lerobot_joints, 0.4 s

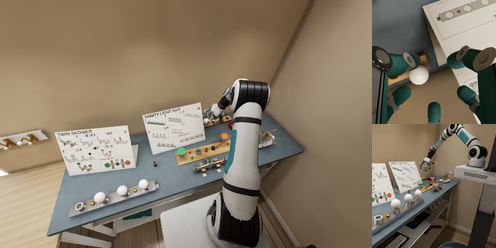R joints 29 46 83 28 47 -70, 675 -237 188, 27 24 -93, 88 33 35, 63, tips 0 -39 147, 37 -12 146, 24 31 146, -23 32 147, -37 -12 147. Torso joints 863. Base. Camera 19 161 911, 66 -21 -72, -30 -95 0
{"j1.pos": 28.7, "j2.pos": 46.2, "j3.pos": 82.8, "j4.pos": 28.3, "j5.pos": 47.0, "j6.pos": -69.7, "grip.pos": 40, "thumb_x.pos": 0.0, "thumb_y.pos": -39.3, "thumb_z.pos": 146.7, "index_x.pos": 37.2, "index_y.pos": -12.5, "index_z.pos": 146.4, "middle_x.pos": 23.5, "middle_y.pos": 31.4, "middle_z.pos": 146.5, "ring_x.pos": -22.8, "ring_y.pos": 32.0, "ring_z.pos": 146.6, "little_x.pos": -37.4, "little_y.pos": -12.4, "little_z.pos": 146.9, "t1.pos": 863.3, "forward.pos": 0.0, "left.pos": 0.0, "turn_left.pos": 0.0}

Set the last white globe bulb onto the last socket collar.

{"j1.pos": 29.4, "j2.pos": 63.6, "j3.pos": 55.1, "j4.pos": 25.0, "j5.pos": 56.3, "j6.pos": -65.1, "grip.pos": 40, "thumb_x.pos": 0.0, "thumb_y.pos": -39.0, "thumb_z.pos": 146.6, "index_x.pos": 37.3, "index_y.pos": -12.4, "index_z.pos": 146.4, "middle_x.pos": 23.9, "middle_y.pos": 32.0, "middle_z.pos": 146.4, "ring_x.pos": -22.6, "ring_y.pos": 32.2, "ring_z.pos": 146.5, "little_x.pos": -37.2, "little_y.pos": -12.4, "little_z.pos": 147.0, "t1.pos": 863.3, "forward.pos": -0.1, "left.pos": -0.1, "turn_left.pos": 0.0}
